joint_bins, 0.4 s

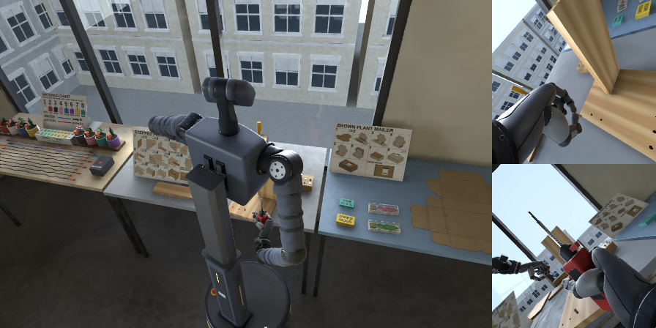R joints -24 23 -60 70 28 72 52, 152 -16 944, 36 93 5, 89 -37 26, 0, tips 24 33 125, 21 47 112, 6 33 95, -8 33 95, -26 44 104. L joints 13 71 -70 129 0 -42 64, 318 228 973, 0 0 -100, -91 41 0, 0, tips 18 -35 106, 20 -53 108, 7 -44 67, -10 -42 60, -21 -40 54. Torso joints 928. Base. Camera -655 -670 2225, 56 48 -67, 60 -80 -8

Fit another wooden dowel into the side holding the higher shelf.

128 128 128 128 128 128 128 0 128 128 128 128 128 128 128 128 128 128 128 128 128 128 128 81 99 119 115 47 97 186 0 128 129 128 128 128 128 128 128 128 127 128 127 128 127 127 128 128 128 128
